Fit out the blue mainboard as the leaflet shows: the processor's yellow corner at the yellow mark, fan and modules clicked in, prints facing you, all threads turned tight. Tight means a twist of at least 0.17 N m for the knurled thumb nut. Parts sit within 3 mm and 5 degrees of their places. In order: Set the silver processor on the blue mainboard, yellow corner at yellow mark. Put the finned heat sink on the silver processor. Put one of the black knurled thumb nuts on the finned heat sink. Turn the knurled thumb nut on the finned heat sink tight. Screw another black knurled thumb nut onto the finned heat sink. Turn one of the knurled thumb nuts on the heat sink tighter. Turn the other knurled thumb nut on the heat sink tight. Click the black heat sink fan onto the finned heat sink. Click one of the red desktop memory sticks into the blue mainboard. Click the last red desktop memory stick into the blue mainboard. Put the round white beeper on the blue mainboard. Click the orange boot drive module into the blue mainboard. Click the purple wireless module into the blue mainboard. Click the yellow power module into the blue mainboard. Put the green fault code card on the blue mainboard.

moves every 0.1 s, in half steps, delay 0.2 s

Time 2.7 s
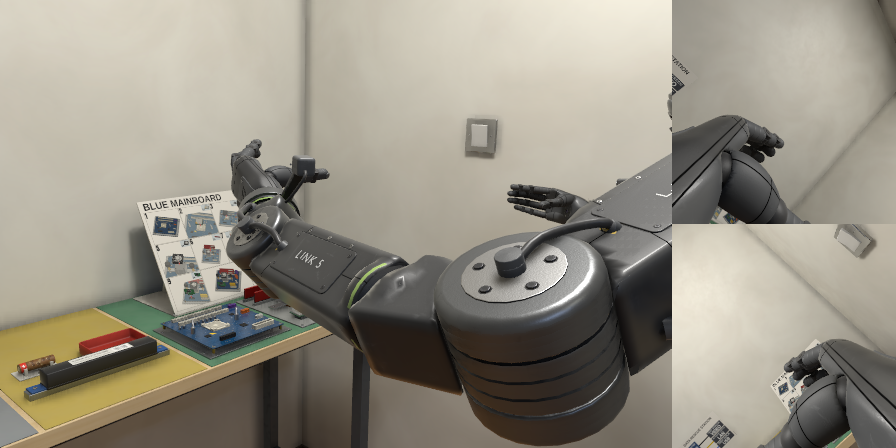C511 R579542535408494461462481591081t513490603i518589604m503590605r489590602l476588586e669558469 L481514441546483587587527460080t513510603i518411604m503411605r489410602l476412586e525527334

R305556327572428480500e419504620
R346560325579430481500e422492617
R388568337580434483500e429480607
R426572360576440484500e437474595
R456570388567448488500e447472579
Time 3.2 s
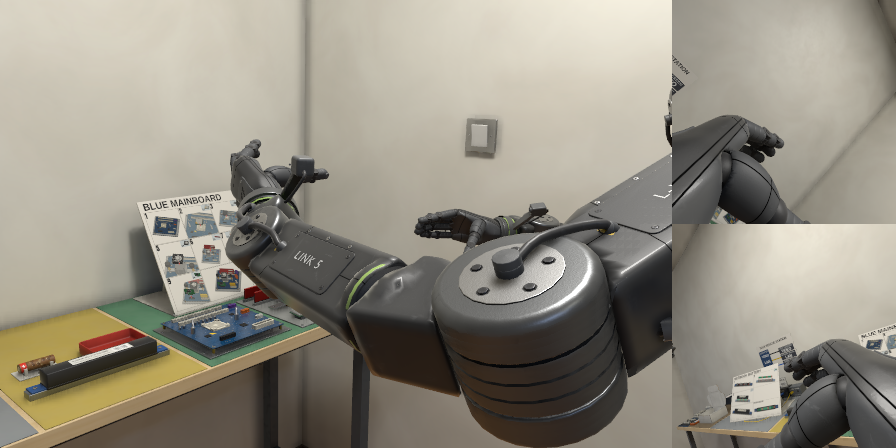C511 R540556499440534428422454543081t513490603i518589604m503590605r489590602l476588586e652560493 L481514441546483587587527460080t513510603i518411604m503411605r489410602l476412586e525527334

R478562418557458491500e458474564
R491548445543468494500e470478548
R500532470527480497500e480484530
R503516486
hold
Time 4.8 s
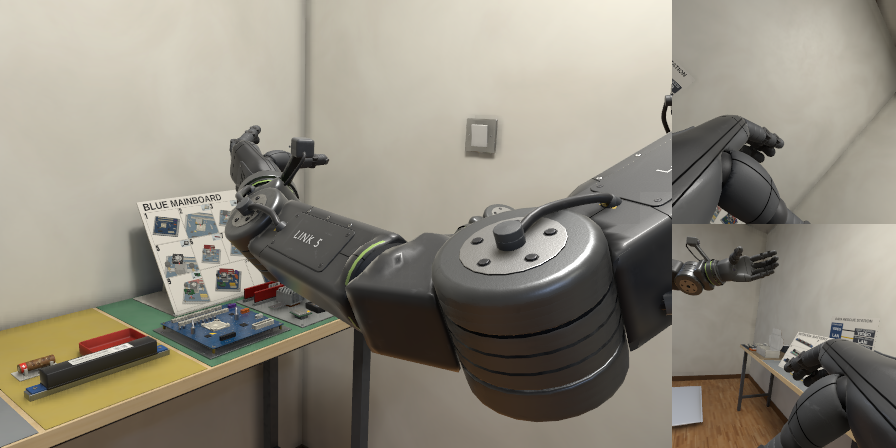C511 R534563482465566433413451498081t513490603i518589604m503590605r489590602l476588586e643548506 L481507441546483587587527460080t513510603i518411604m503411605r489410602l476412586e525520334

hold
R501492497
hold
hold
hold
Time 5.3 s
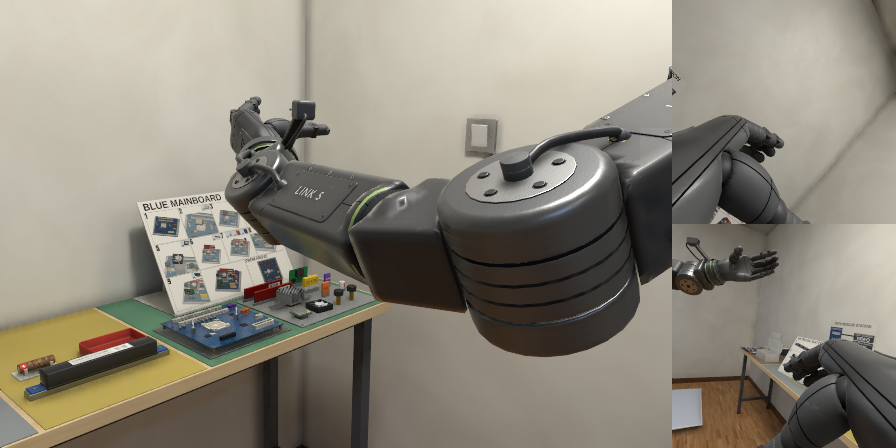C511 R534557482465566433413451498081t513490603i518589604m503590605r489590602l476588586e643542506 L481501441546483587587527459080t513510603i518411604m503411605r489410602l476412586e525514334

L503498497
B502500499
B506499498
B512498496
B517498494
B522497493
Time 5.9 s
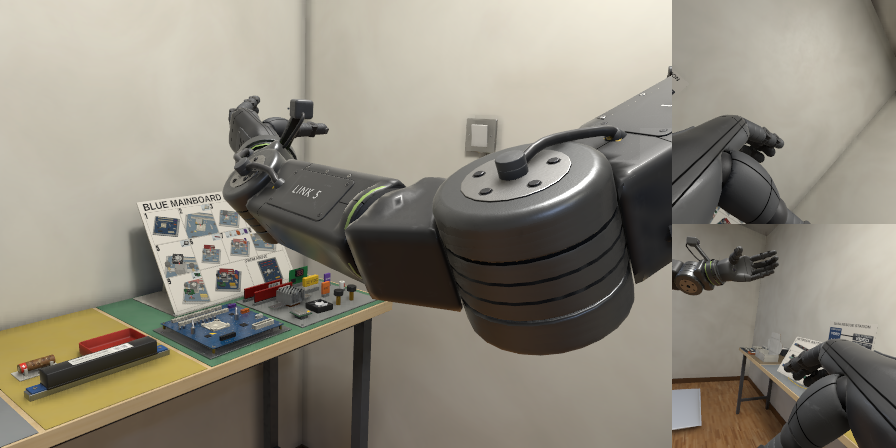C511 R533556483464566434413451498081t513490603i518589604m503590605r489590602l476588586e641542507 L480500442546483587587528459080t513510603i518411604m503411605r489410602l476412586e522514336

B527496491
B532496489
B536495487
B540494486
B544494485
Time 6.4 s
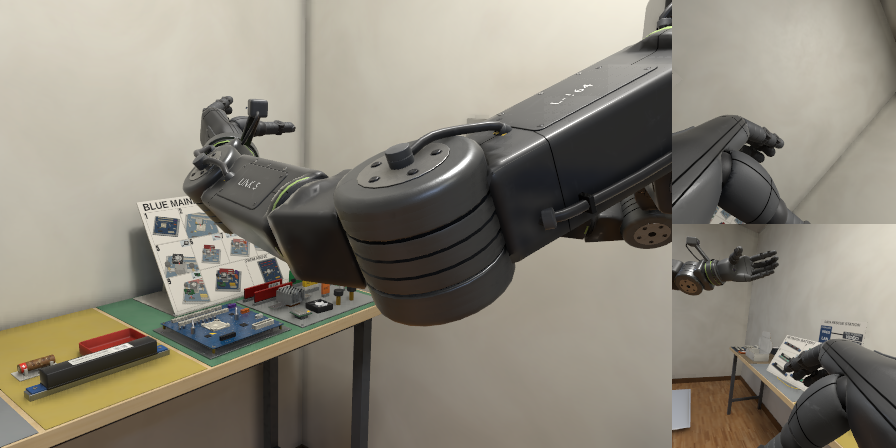C511 R522557494462566435413451501081t513490603i518589604m503590605r489590602l476588586e632542514 L467501455550483585585527456080t513510603i518411604m503411605r489410602l476412586e506514347

B548493484
B551492483
B554492481
B556492480
B558492480
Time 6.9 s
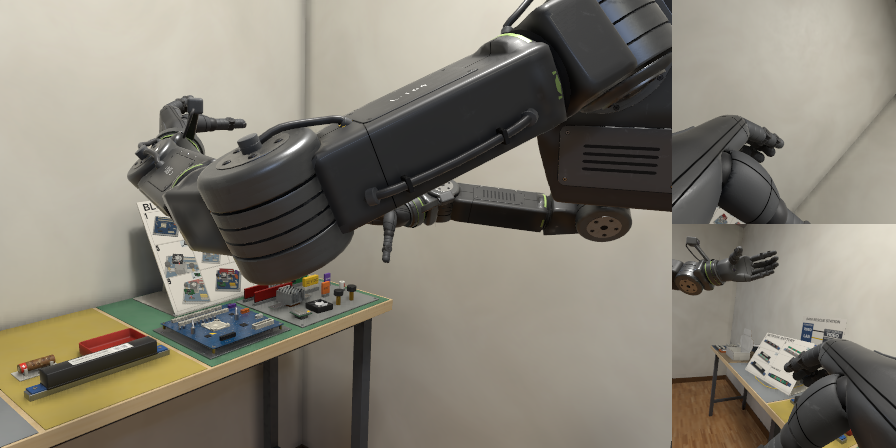C511 R505557514458566438413451507081t513490603i518589604m503590605r489590602l476588586e616542526 L448501478555483582583527451080t513510603i518411604m503411605r489410602l476412586e480514368

B560491480
B561491479
B561491479
B561491479
B561491479
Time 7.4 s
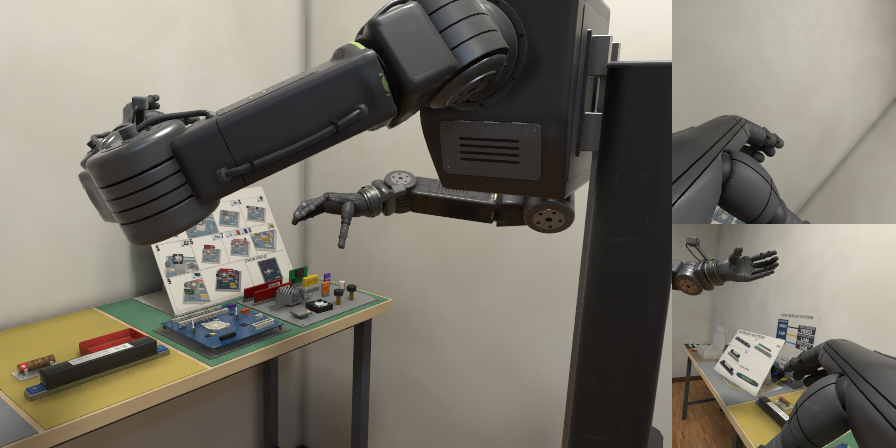C511 R485557539453566441414451513081t513490603i518589604m503590605r489590602l476588586e597542543 L426501508561483577578527444080t513510603i518411604m503411605r489410602l476412586e450514395

B560491479
L504498498 B559491480
B557491481
B555492481
B552493482
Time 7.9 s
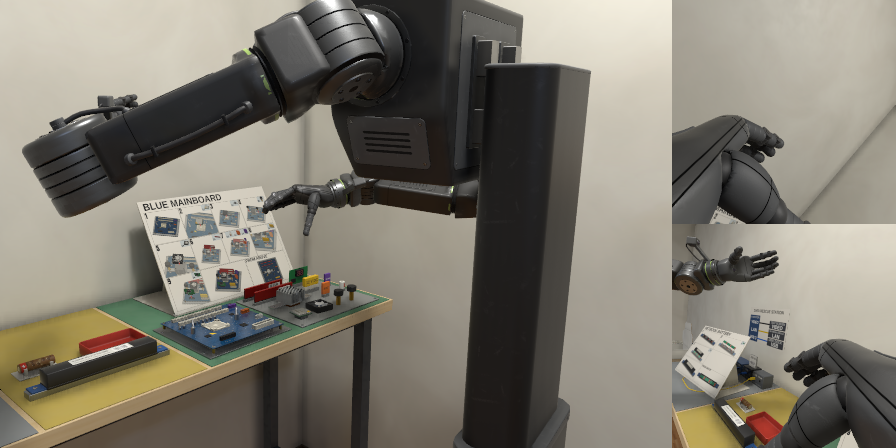C511 R468557565449566445415451520081t513490603i518589604m503590605r489590602l476588586e580542561 L406501539567483573574527439080t513510603i518411604m503411605r489410602l476412586e422514424

B549493483
B545493484
B542494485
R504498498 B538495487
B533495489
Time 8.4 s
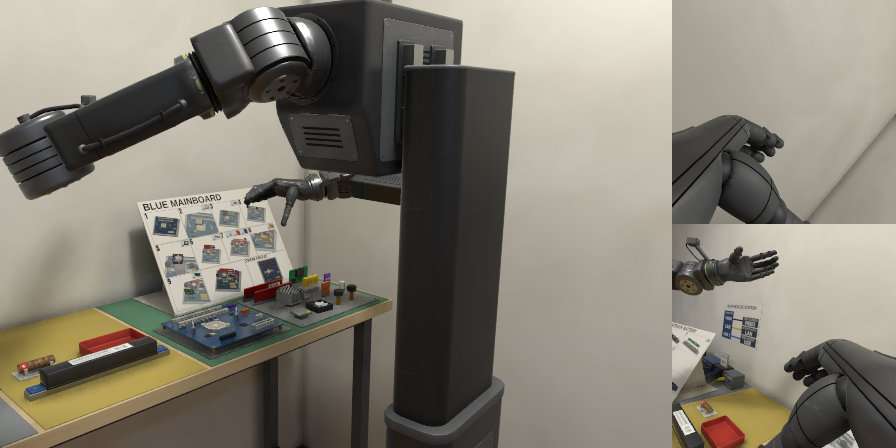C511 R456557588446566448416451525081t513490603i518589604m503590605r489590602l476588586e567542576 L392501565571483568570527434080t513510603i518411604m503411605r489410602l476412586e401514450

B528496490
B524497492
B519497494
B513498495
B508499497
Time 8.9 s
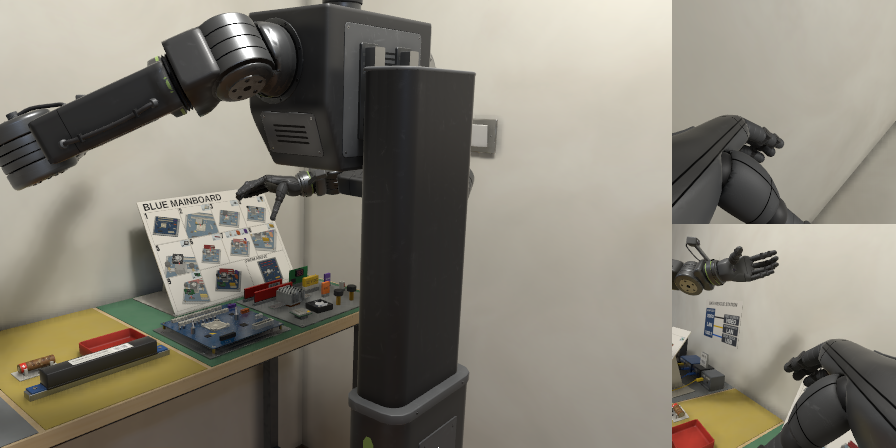C511 R450557601444566450417451528081t513490603i518589604m503590605r489590602l476588586e560542585 L385501580573483566568527432080t513510603i518411604m503411605r489410602l476412586e390514465

hold
hold
hold
R500502496502498499500
R497516488511492495500e495492518
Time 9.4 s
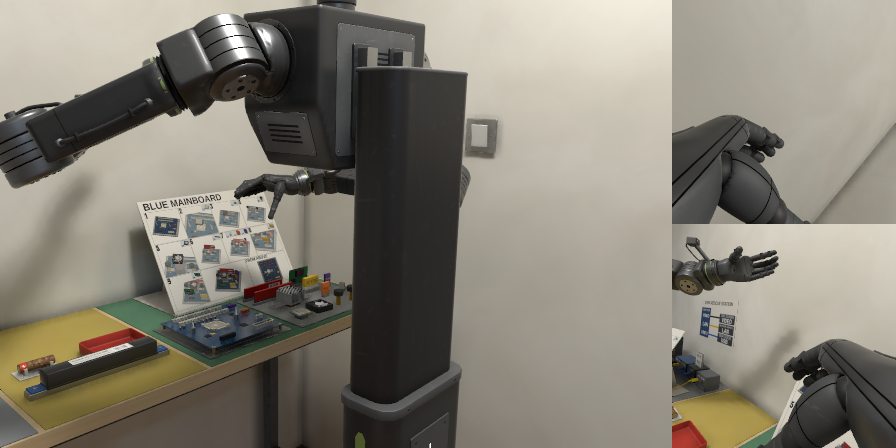C511 R449556602444566450418451528081t513490603i518589604m503590605r489590602l476588586e559542586 L385501582574483565567528431080t513510603i518411604m503411605r489410602l476412586e388514467

R498542475527480486500e495480535
R507572462546464476500e497462558
R529602461562452467500e497446573
R560622472573444462500e500430581
R591632493576440459500e506420578
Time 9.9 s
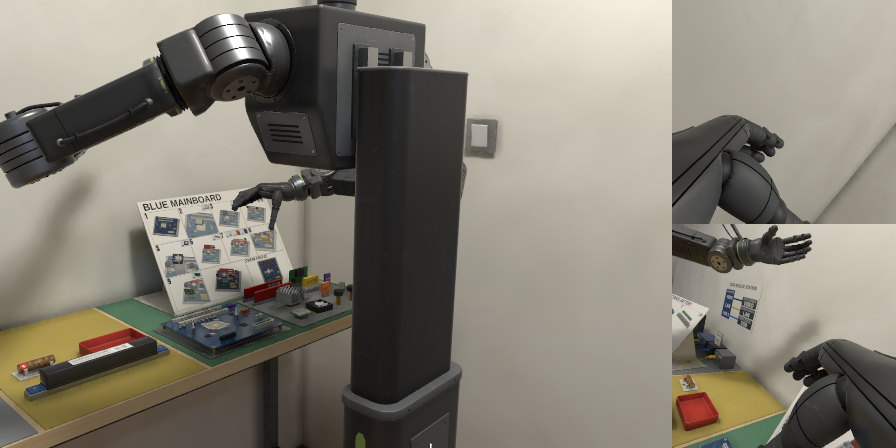C511 R450568597460582458410458503081t513490603i518589604m503590605r489590602l476588586e559537594 L384501582574483565567527431080t513510603i518411604m503411605r489410602l476412586e388514467

R613624514571442458500e509418570
R617602530561450460500e510426554
R600572531546462469500e510444537
R566540522526476480500e505466522
R533518510
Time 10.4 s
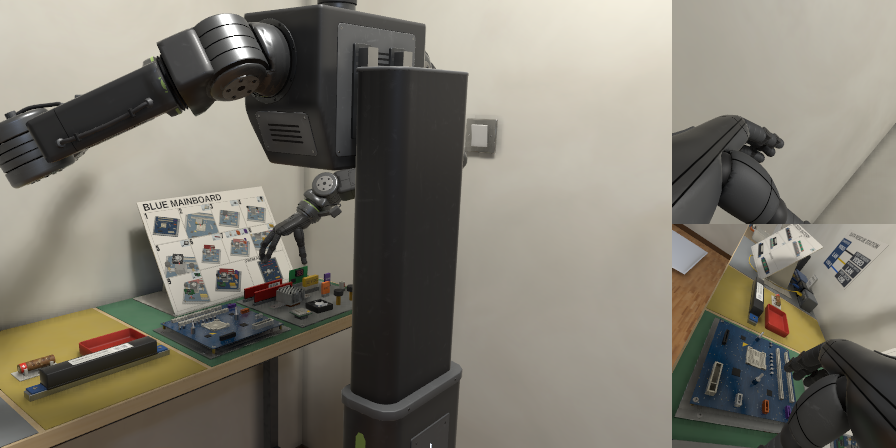C511 R472593601496600495411494455081t513490603i518589604m503590605r489590602l476588586e561521607 L385501582574483565567527431080t513510603i518411604m503411605r489410602l476412586e388514467

hold
hold
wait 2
R501498497
hold
R503496497
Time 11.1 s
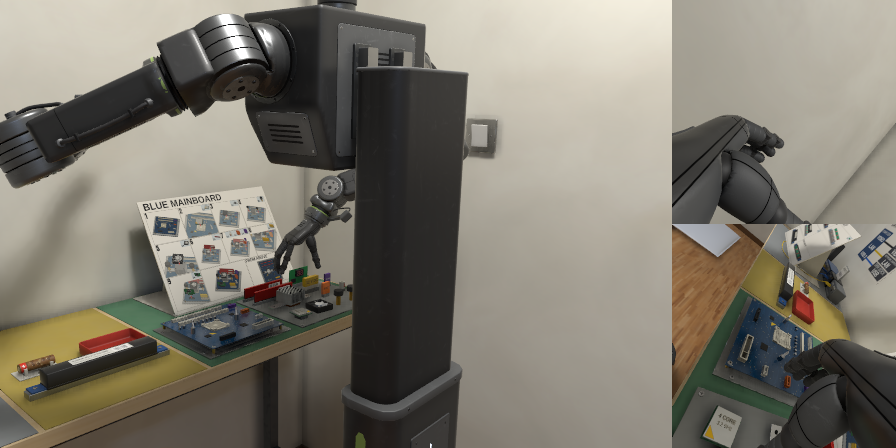C511 R476595602500600500413500450081t513490603i518589604m503590605r489590602l476588586e561520608 L385501582574483565567527431080t513510603i518411604m503411605r489410602l476412586e388514467

hold
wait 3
Ri499500500m500496500r500499500
Ri498500500m500476497r500485501l500495502
Ri496500500m501455480r500459492l502472506
Ri496500500m501454466r502447467l506450491
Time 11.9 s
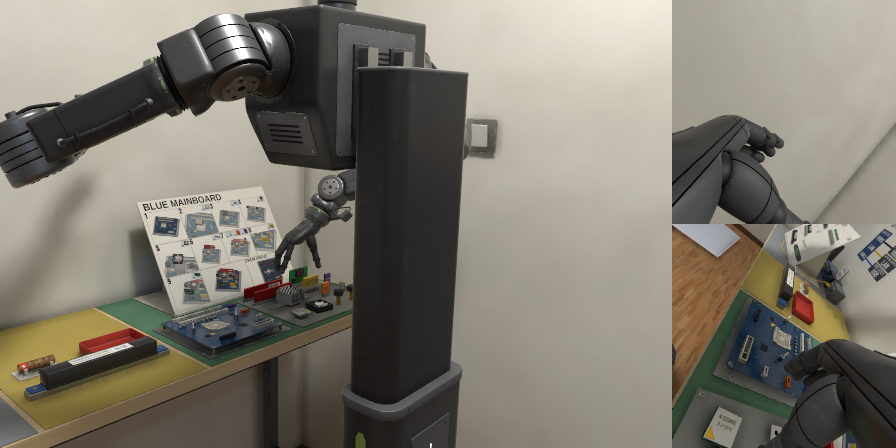C511 R476595602500600499413500450081t513490603i517589604m503583605r490587603l476587586e562519609 L385501582574483565567527431080t513510603i518411604m503411605r489410602l476412586e388514467

Rm501472462r502460458l506451467
Rm501490475r502483465l502473462
Rl501494474
Rr501499494l501501491
R499500498m500499499r500500496l501500496
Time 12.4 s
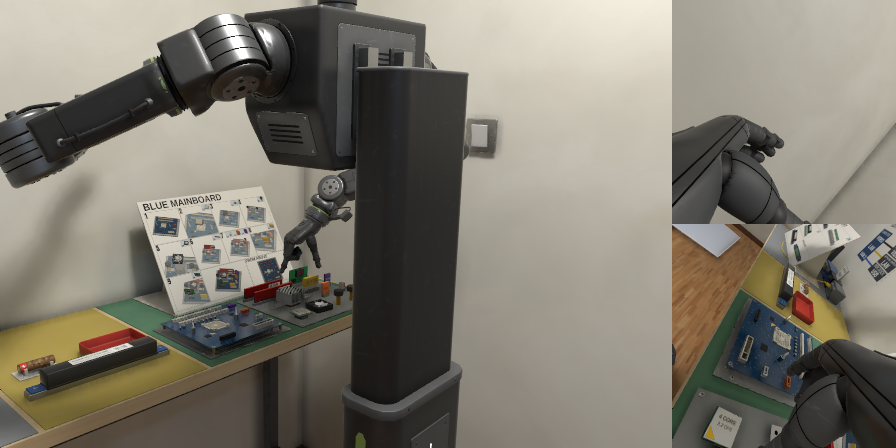C511 R476595602500600499413500450061t513489603i513588604m505537564r492533560l482533555e562519609 L385501582574483565567527431080t513510603i518411604m503411605r489410602l476412586e388514467

R500508496501496502500r500501497
R502522495501490502500t500502501i500498501l500500498
R505546491501484502500t500507501i500492501
R505570491500478500500t500511501i500488501
R505586491500478500500t500512501i500488500
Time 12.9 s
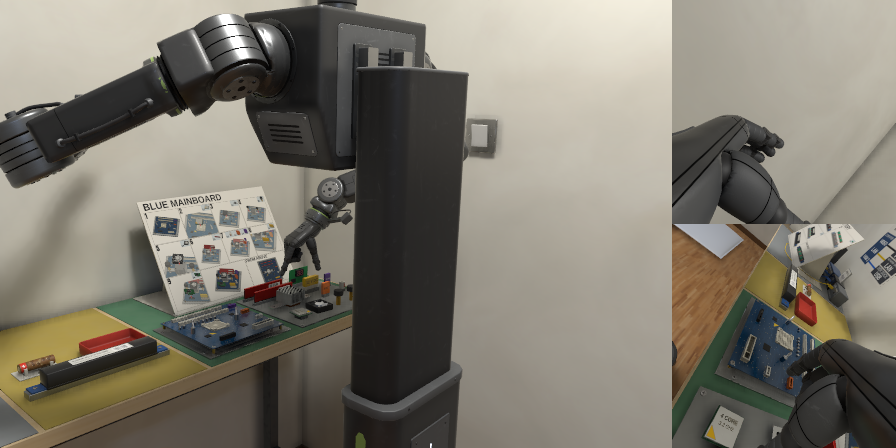C511 R476598602499600500416499446057t513491604i513585605m505536563r492534556l482533551e560521608 L385501582574483565567527431080t513510603i518411604m503411605r489410602l476412586e388514467

R503588492500482500500i500490500
R503576492503488501500t500505499i500496500
R502556495503492501500t500504498i500496500
R503534497t500498500i500497500
Rt500511500i501484498m500500498r500500498l500500498
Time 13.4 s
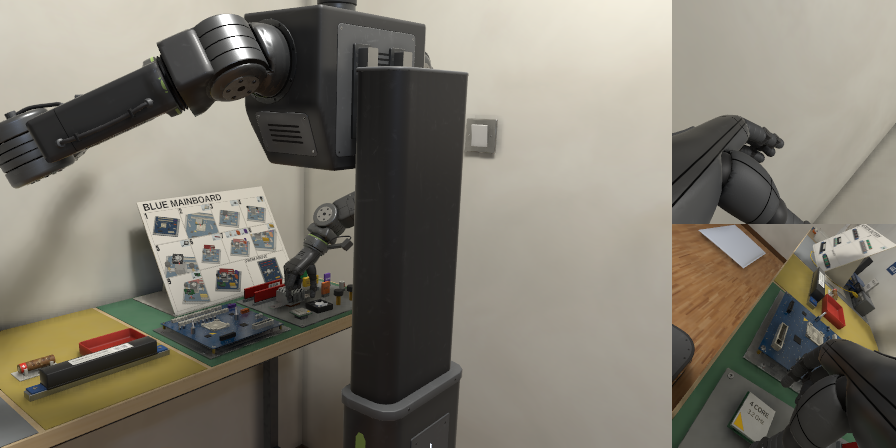C511 R477615600499600500423499436037t513504605i513571605m505536563r492534556l482533550e554531603 L384501582574483565567527431080t513510603i518411604m503411605r489410602l476412586e388514467

Rt500503500i499500500m500501500r500500499l500500499
Rt500502499
Rt500499500m500500501r500500501l500500501
Ri500503500
R500502500t500501500
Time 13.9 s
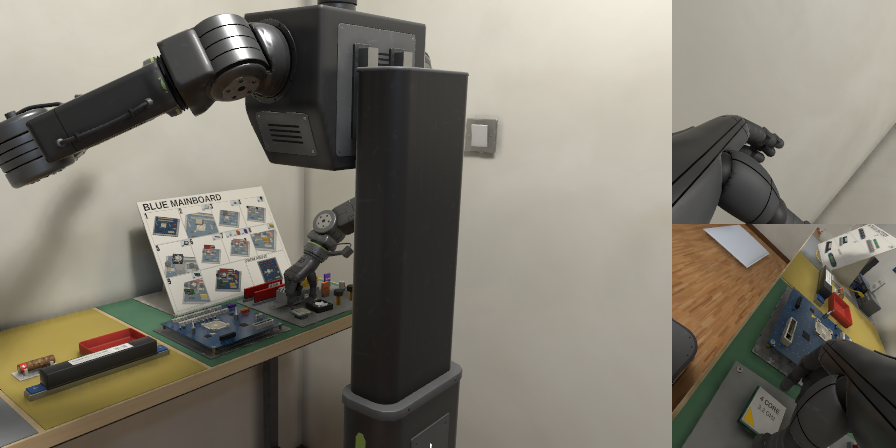C511 R477617600499600500423499436032t513508604i512569605m505537563r492534555l482533550e553532603 L385501582574483565567527431080t513510603i518411604m503411605r489410602l476412586e388514467

R502512499
R502520499
R501524497
R501520497499500498500
hold
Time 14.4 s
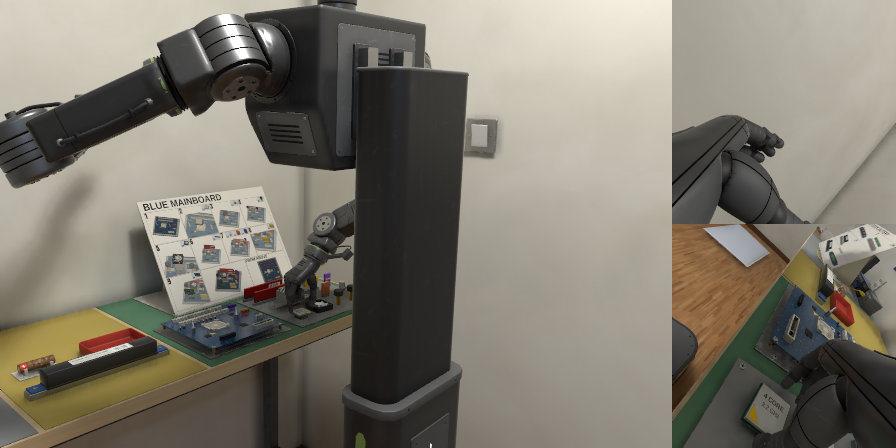C511 R477620601499600500423499436031t513509605i513570605m505537563r492534556l482533550e552534602 L385501582574483565567527431080t513510603i518411604m503411605r489410602l476412586e388514467

R499504498500500500500
hold
Rt500505500i500495500
R502498499
Ri500495500
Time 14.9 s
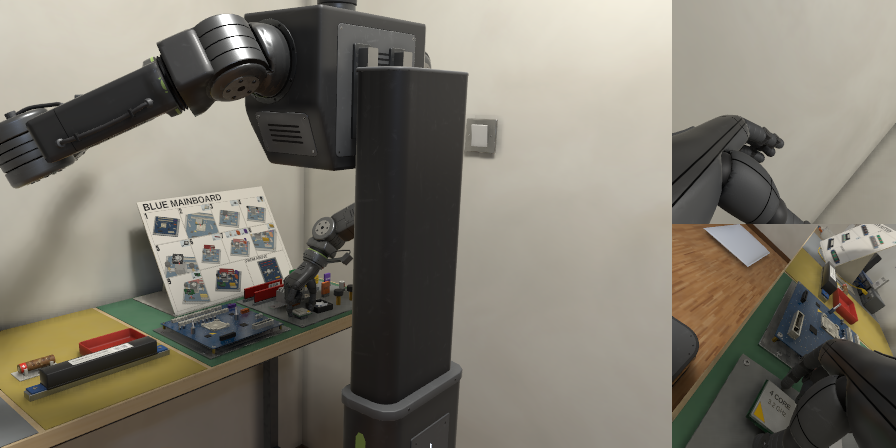C511 R477621600499600500423499436031t513510605i513569605m505537563r492534556l482533550e551535601 L385501582574483565567527431080t513510603i518411604m503411605r489410602l476412586e388514467

Rt500504500i500495500
Rt500504500i500495500
Rt500501500i500499500
Rt500503499i501495499m500500499r500500499
Rt500508498i501491498m500500497r500500498l501500498
Rt500510498i501489498r500500497
Rt500508499i500493499m500500497
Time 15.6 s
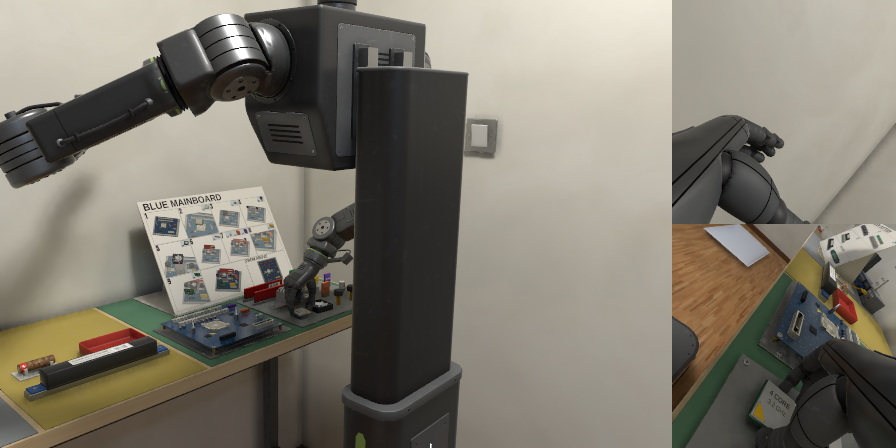C511 R477621601499600500423499436022t513515604i513562605m505536562r492534555l482533550e551535601 L385501582574483565567527431080t513510603i518411604m503411605r489410602l476412586e388514467

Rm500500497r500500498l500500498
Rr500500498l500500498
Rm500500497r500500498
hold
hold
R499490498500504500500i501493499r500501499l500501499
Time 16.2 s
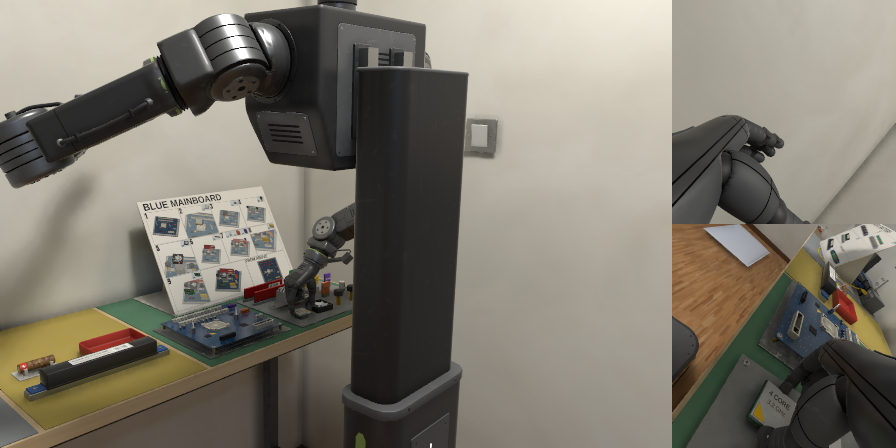C511 R477621600499600500423499436021t513516604i512562605m505537556r492533551l482533546e551535601 L385501582574483565567527431080t513510603i518411604m503411605r489410602l476412586e388514467

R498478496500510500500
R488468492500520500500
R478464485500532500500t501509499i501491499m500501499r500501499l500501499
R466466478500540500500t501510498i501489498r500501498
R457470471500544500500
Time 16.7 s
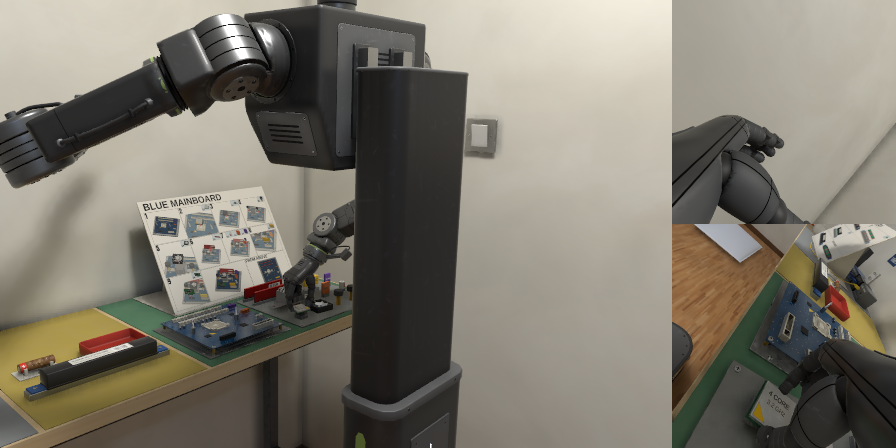C511 R475617600500600500417500444020t513517604i513561605m505537556r492534550l482534545e553533602 L385501582574483565567527431080t513510603i518411604m503411605r489410602l476412586e388514467

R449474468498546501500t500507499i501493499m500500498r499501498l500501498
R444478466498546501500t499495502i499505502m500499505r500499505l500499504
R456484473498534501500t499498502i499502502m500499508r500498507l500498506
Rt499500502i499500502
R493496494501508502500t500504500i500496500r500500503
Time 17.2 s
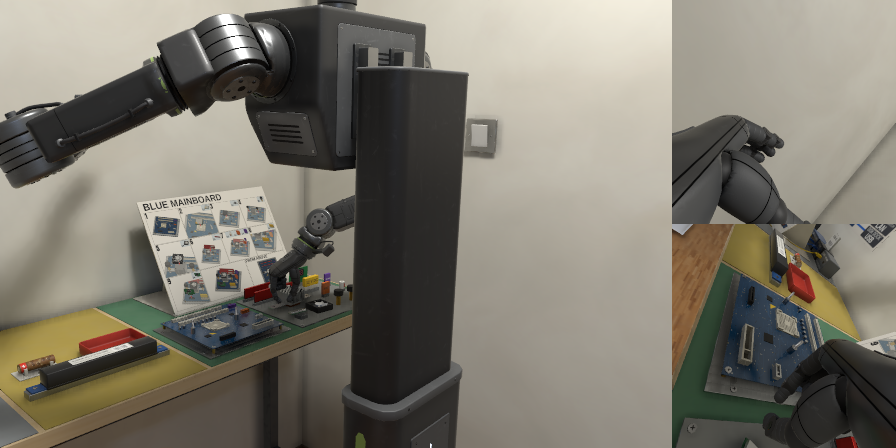C511 R465612594500600499404500472010t513523604i513554605m505536558r492534552l482533547e553536599 L384501582574483565567527431080t513510603i518411604m503411605r489410602l476412586e388514467

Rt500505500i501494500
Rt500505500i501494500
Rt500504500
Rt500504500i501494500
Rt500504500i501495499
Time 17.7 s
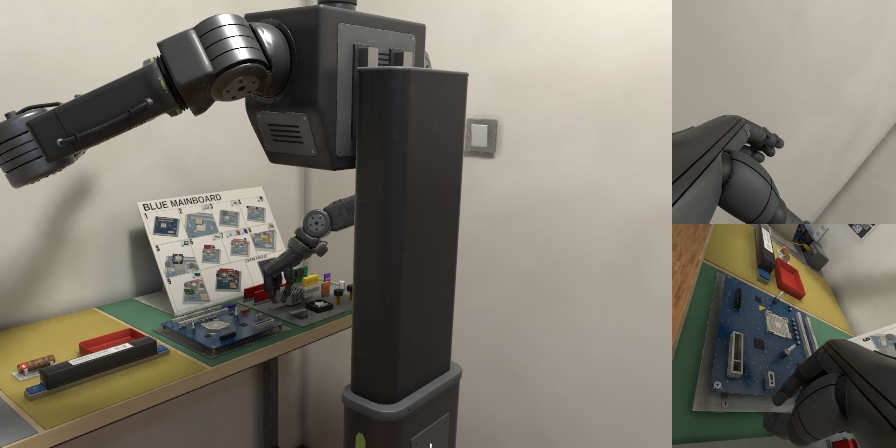C511 R464612593499600499403499476000t513529605i514547606m505536562r492534555l482533550e553537598 L385501582574483565567527431080t513510603i518411604m503411605r489410602l476412586e388514467

R506498504498498496500t500495500i499507499
R514494513496496491500t500488500i498515500
R531500530494492481500t500483500i498520500
R547510549490488472500t500482500i499519500
R552522554489486470500t500488500
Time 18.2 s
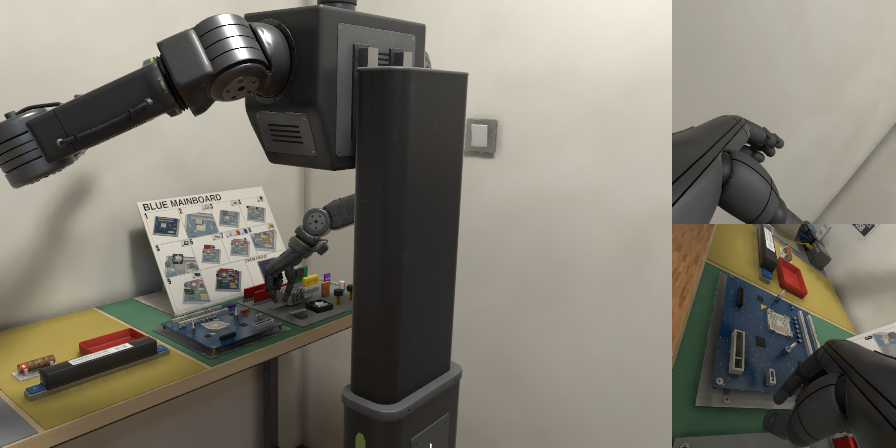C511 R466611595504600497404503474013t513522605i513557606m505536562r492534555l482533550e553535600 L385501582574483565567527431080t513510603i518411604m503411605r489410602l476412586e388514467

R541530543492488475500
R526528526495492485500
hold
R505506502500498496500
hold
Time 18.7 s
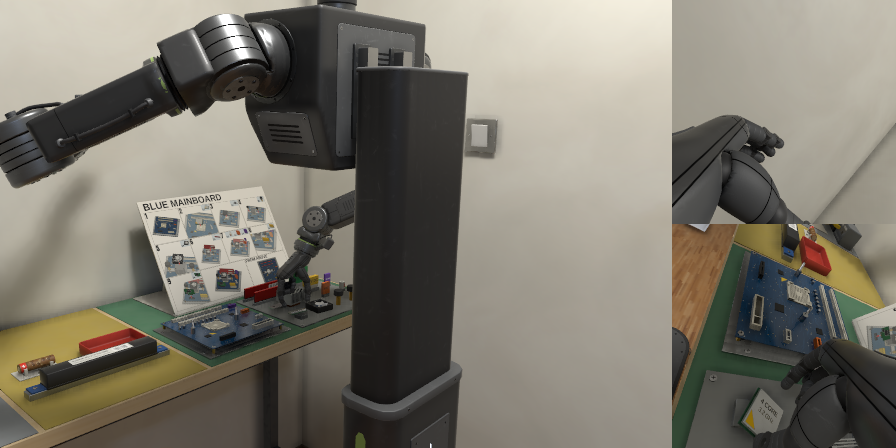C511 R474617603520598493407516466031t513510605i512569605m505536562r492534555l482533550e549533603 L384501582574483565567527431080t513510603i518411604m503411605r489410602l476412586e388514467

hold
hold
R502508499499500503500
R503518497
R503524497498500505500
R503522497
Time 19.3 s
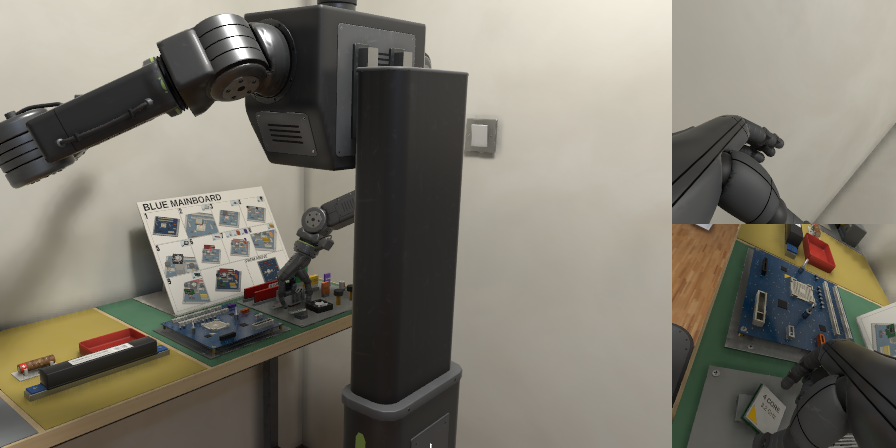C511 R474618603520598493408517466031t513510605i512569605m505536562r492534555l482533550e548534603 L384501582574483565567527431080t513510603i518411604m503411605r489410602l476412586e388514467

R502518499500500504500
R501514497
R501508497
hold
hold
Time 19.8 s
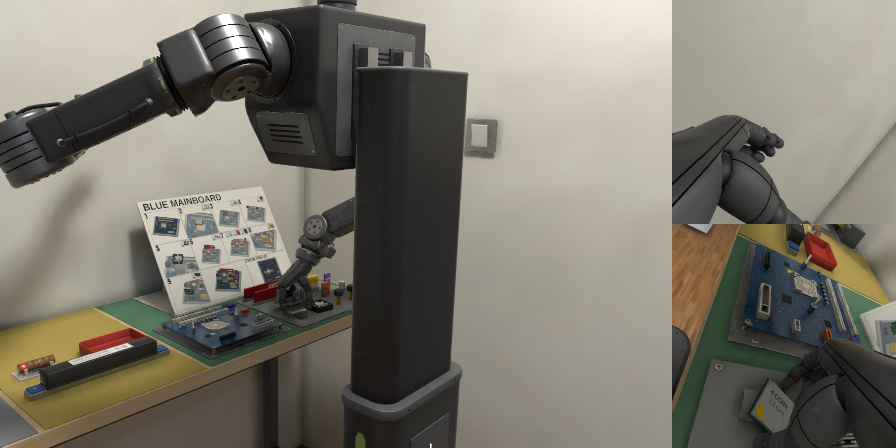C511 R474622603518598492407514465031t513510605i512569605m505536562r492534555l482533550e548536601 L385501582574483565567527431080t513510603i518411604m503411605r489410602l476412586e388514467

Rt500503500i500497500
Rt500506500i500495500
hold
Rt500505500i500495500
Rt500504500i500495500
Rt500502500i500498500
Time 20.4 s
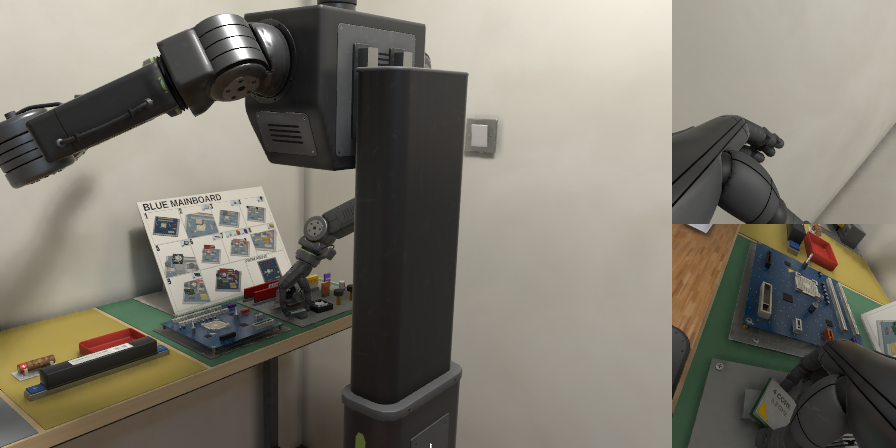C511 R474622603518598492407514465023t513515605i512564605m505536562r492534555l482533550e548536601 L385501582574483565567527431080t513510603i518411604m503411605r489410602l476412586e388514467

Rt500507499i501493499m500500498r500500499l501500499
Rt501511498i502490498m500500497r500500497l501500498
Ri501490498
Rt501511498i501489498m500500497l501500498
Rm500500497r500500498l501500498
Rr500500498
Rm500500497r500500498l500500498
hold
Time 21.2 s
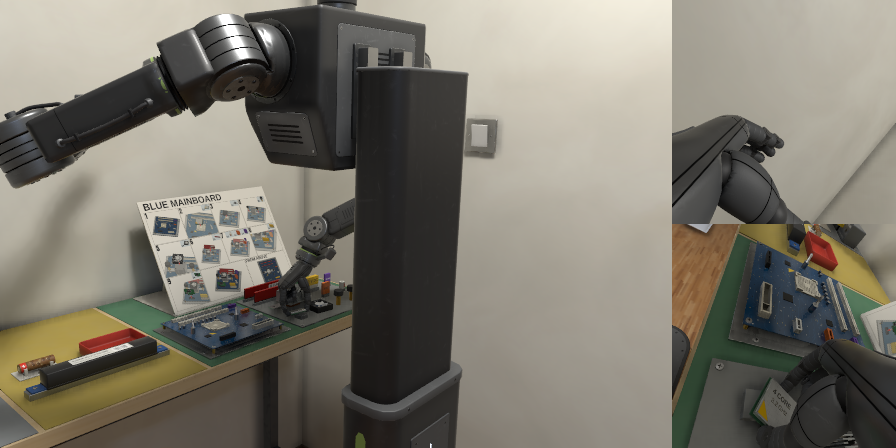C511 R474622603518598492407514465022t513516605i513564605m505537557r492534552l483533547e548536601 L385501582574483565567527431080t513510603i518411604m503411605r489410602l476412586e388514467

Rm500500498r500500498l500500498
R502494499m500500498r500500498
R502486499
R502478499
R501474497t501508499i501491499m500501499r499501499l500501499
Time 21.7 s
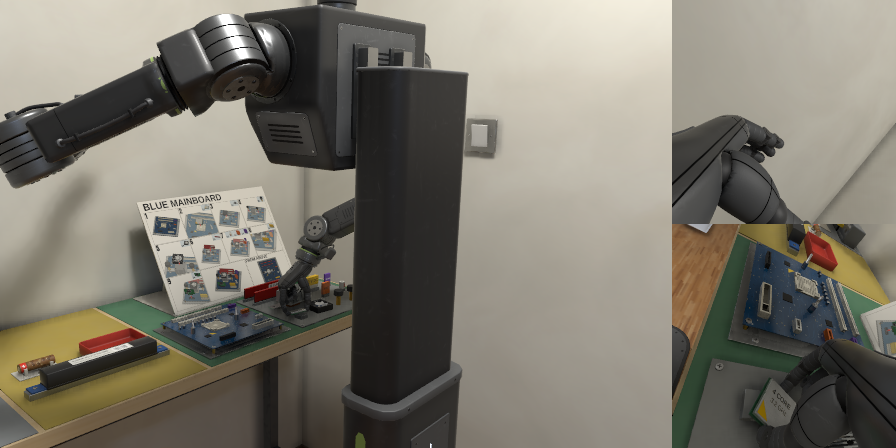C511 R474621603518598492407514465020t513517604i513562605m505537554r492533549l483533545e548536602 L384501582574483565567527431080t513510603i518411604m503411605r489410602l476412586e388514467

R501478497t501509498
R501486497
hold
Ri501490498r500501499l500501499
hold
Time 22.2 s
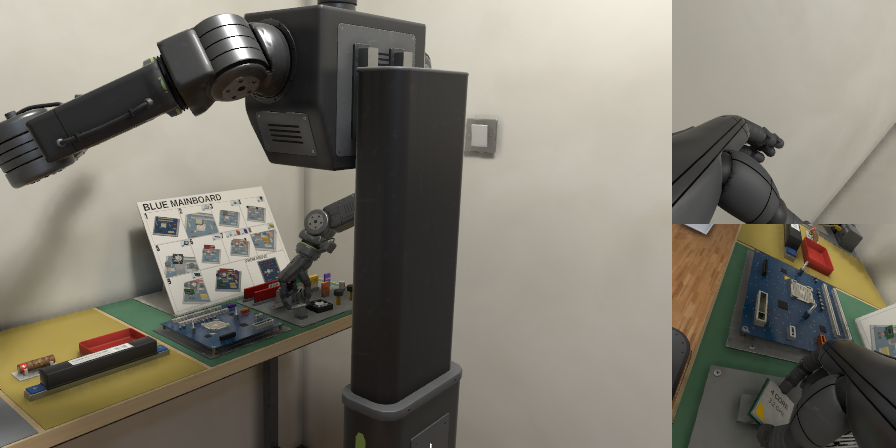C511 R474618603518598492407514465021t513517604i513562605m505538553r491535548l482534543e549534603 L385501582574483565567527431080t513510603i518411604m503411605r489410602l476412586e388514467

R502498499
R502496499
R499482498501506502500
R493468494502512504500
R480458485503524507500
R462458473506534508500
R446464460507542510500
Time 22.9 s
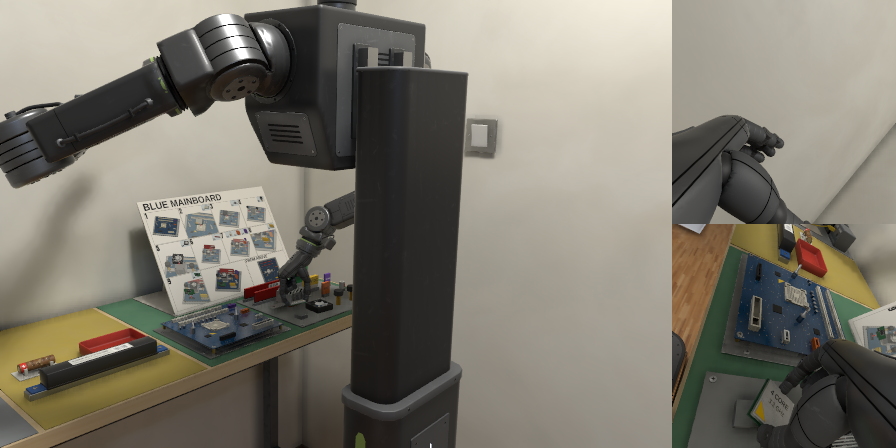C511 R473614602516598492405513471021t513517604i513562605m505538553r492535547l482535543e552532603 L385501582574483565567527431080t513510603i518411604m503411605r489410602l476412586e388514467

R434470452508546509500
R428476449510548509500
R422482446510548509500
R421488443512548508500
R419492444512548508500
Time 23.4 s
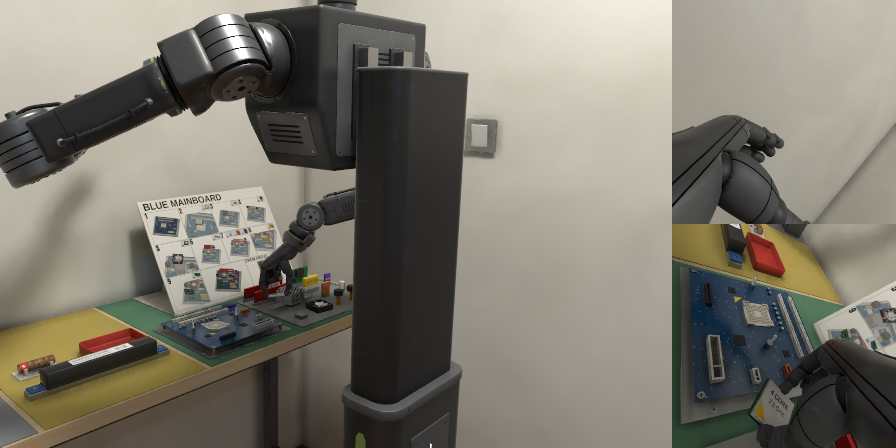C511 R459608593507600494400508504021t513517604i513562605m505538553r492535547l482535543e550541595 L385501582574483565567527431080t513510603i518411604m503411605r489410602l476412586e388514467

R421498443514548507500
R420502445514548507500
R422510445515550504500
R424516446514550503500e413540396
R432526449513548501500e411526414
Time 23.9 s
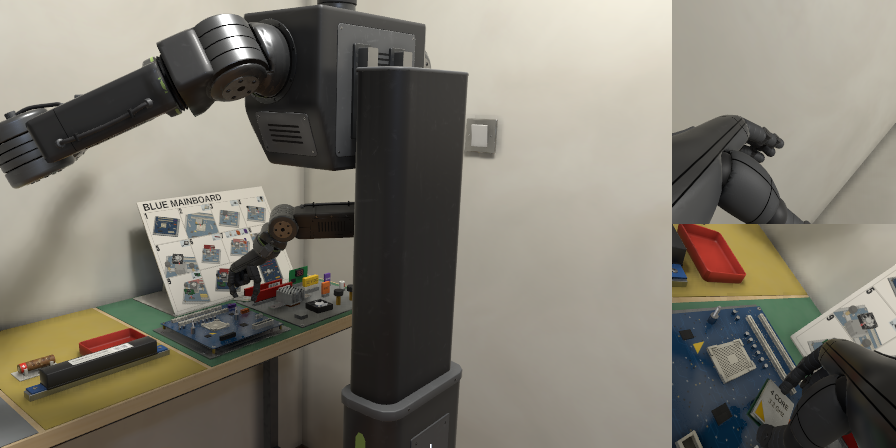C511 R442608582502600501408501538021t513517604i513562605m505538553r492535547l482535543e538555573 L384501582574483565567527431080t513510603i518411604m503411605r489410602l476412586e388514467

R442534456513544501500e416514427
R458540468513534501500
R476540480509524500500
R491528489
hold
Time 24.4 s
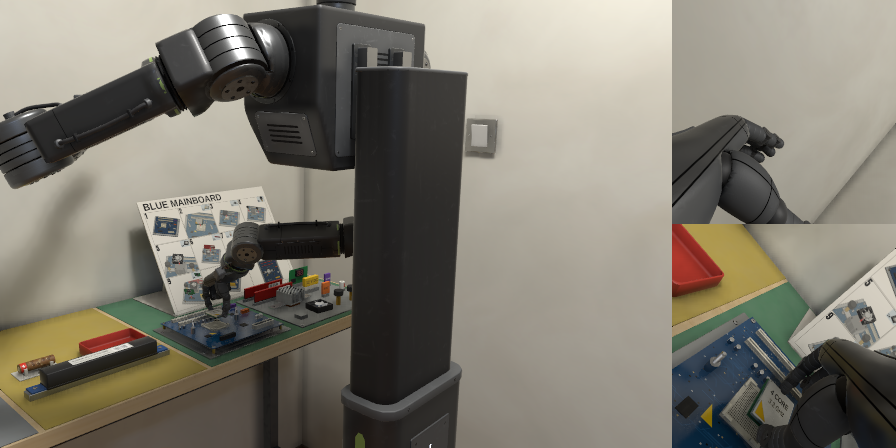C511 R430615575503600509423496564021t513517604i513562605m505538553r492535547l482535543e522558558 L384501582574483565567527431080t513510603i518411604m503411605r489410602l476412586e388514467

hold
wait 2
R503500501
hold
R503502501501500497500
R503506501500502496500
